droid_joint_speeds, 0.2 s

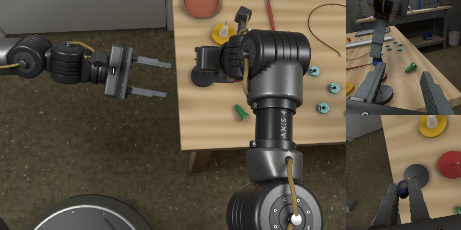R joints 82 -7 -77 46 -71 -2 -90, 629 105 942, 8 44 -90, 76 -60 -23, 16. L joints 15 44 -39 114 -12 -2 -157, 528 141 935, 63 -77 -9, -75 -56 -35, 52. Torso joints 746. Camera 328 -106 1731, 19 21 -96, 74 -67 0

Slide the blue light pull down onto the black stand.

[0.24, -0.69, -0.51, -0.99, -0.11, 0.00, -0.16, 1.00, 0.00, 0.01, 0.01, 0.00, 0.00, 0.01, 0.01, 0.52, 0.000]
